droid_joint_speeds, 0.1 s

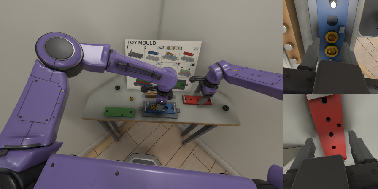R joints 116 52 46 99 82 78 -78, 516 -295 865, 0 0 -100, -100 -6 0, 71. L joints 114 3 61 94 -45 -75 4, 428 -58 890, 0 0 -100, -99 10 0, 44. Torso joints 718. Base. Camera 121 7 1422, 56 6 -83, 11 -99 0

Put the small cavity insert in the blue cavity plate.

[-0.01, -0.01, 0.00, -0.01, 0.01, 0.00, -0.01, 0.25, 0.24, 0.53, -0.10, 0.27, 0.13, -0.11, -0.14, 0.53, -0.001, 0.000, 0.000, 0.00]
